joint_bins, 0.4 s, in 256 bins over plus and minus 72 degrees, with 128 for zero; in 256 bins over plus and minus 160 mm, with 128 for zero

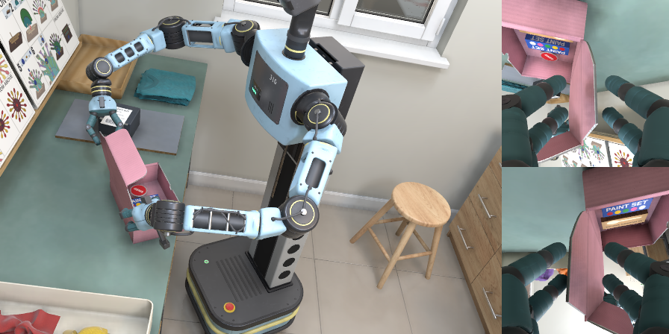R joints 66 52 -78 80 122 -59 -156, 550 -164 973, 10 73 -68, -97 21 8, 35, tips 19 -26 131, 19 26 131, -19 26 131, -19 -25 131. L joints 48 46 -47 79 104 -72 -150, 551 170 981, 9 -73 -68, 98 20 -9, 36, tips 19 26 131, 19 -26 131, -19 -26 131, -19 26 131. Torso joints 759. Base. Camera 842 1037 1960, -44 -63 -64, -88 44 18

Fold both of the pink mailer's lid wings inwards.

127 127 128 128 127 129 128 43 128 132 128 128 123 128 128 123 128 128 134 128 128 126 127 127 127 129 128 48 128 122 128 128 134 128 128 135 128 128 121 128 128 128 128 128
